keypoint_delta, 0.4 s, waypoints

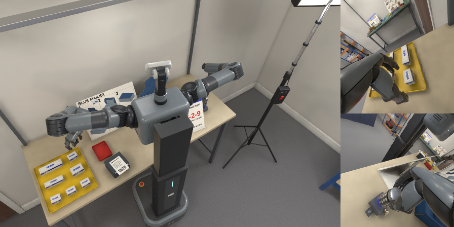R 340 1283 1252, 1 100 1, -54 1 -84, 31, tips 16 19 123, 25 67 124, 6 66 124, -13 40 64. L -547 1295 816, 0 100 0, 57 0 82, 71, tips 17 -3 124, 27 -90 125, 6 -90 125, -13 -40 67. Base. Camera 2290, 4 76 64, 100 -5 0

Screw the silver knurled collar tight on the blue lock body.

R499500501507501460492500540t502520496i499491498m500489496r500500495 L500500499502500504497500497t500499500i500500500m500500500r500500500 B500500500
